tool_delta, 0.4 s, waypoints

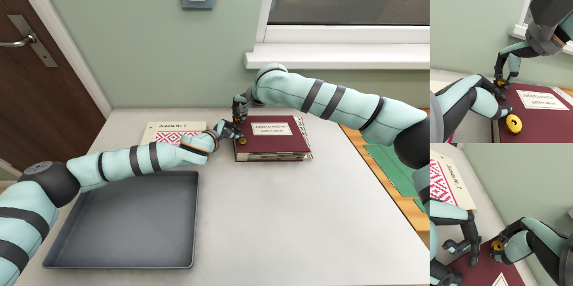R 87 382 440, 0 100 0, -40 0 92, 19, tips 13 22 105, 17 54 105, 4 54 105. L 85 394 379, 84 50 20, 22 2 -97, 4, tips 15 -27 104, 14 -52 105, 5 -37 61. Base. Head -2 31. Camera 457, 1 76 65, 100 -1 0

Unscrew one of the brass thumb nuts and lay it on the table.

R499502501501500437485t501516495i500491497m500495498 L496501504499499499501t498501500i498500500m500500500 B500499500
